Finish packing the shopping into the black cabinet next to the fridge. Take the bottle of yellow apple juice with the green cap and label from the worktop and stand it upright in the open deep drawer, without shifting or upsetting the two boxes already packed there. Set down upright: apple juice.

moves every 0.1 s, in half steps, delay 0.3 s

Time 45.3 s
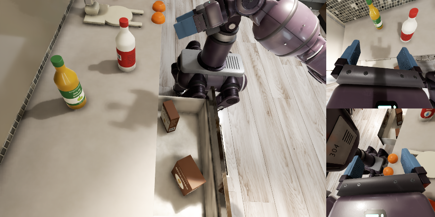C559 R505598505544547424411517459094e506640595 L519590372414550493517542589094e637601358

hold
L494502498
L485504494503498499500e479510488
L466508489507496498500e454518474
L443514481509494499500e438508466
L422518475512490496500
L408520472515488495500
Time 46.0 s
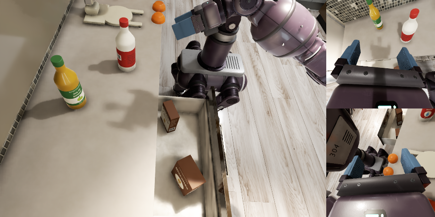C559 R505598505544547424411517459094e506640595 L514592371414551493515539591094e632602356

L397522473516484491500
L393522473516482491500
L393520473517480489500e400440471
L396518476519480490500e398436482
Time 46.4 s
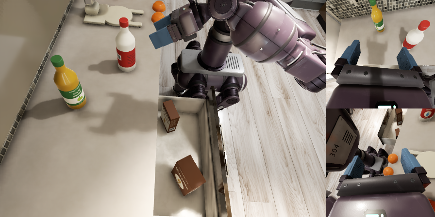C559 R505598505544547424411517459094e506640595 L495596365418556490508529595094e616597348

L399518480519478488500e393434490
L400518482517478487500e394438497
L401514485517478487500e394436505
L404512488517478487500
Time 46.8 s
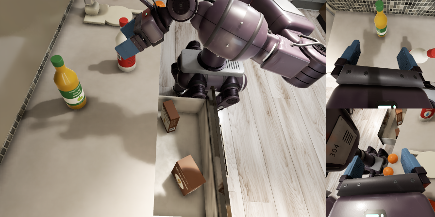C559 R505598505544547424411517459094e506640595 L477600361423563487498518598094e595585343

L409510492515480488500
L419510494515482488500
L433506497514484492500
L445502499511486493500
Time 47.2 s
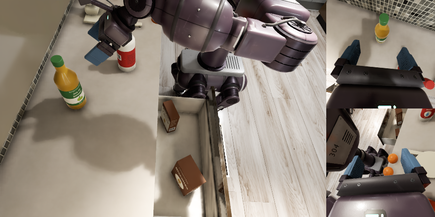C559 R505598505544547424411517459094e506640595 L456603358432572484483506598094e574572345

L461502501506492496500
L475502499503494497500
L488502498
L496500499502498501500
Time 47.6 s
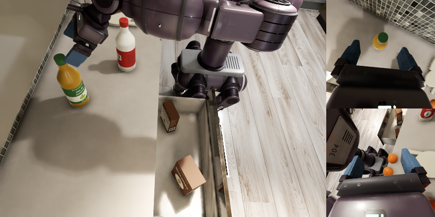C559 R505598505544547424411517459094e506640595 L446603357437576483475501597094e561565350

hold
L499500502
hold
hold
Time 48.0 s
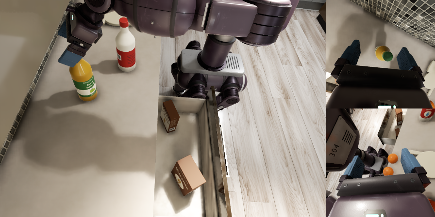C559 R505598505544547424411517459094e506640595 L445604357437576483474500596094e559564351

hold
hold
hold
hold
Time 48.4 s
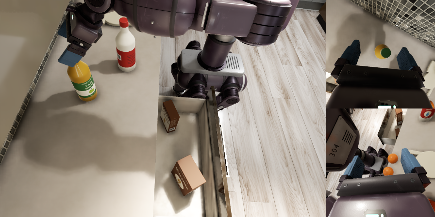C559 R505598505544547424411517458094e506640595 L445604357437576483474500597094e559564351

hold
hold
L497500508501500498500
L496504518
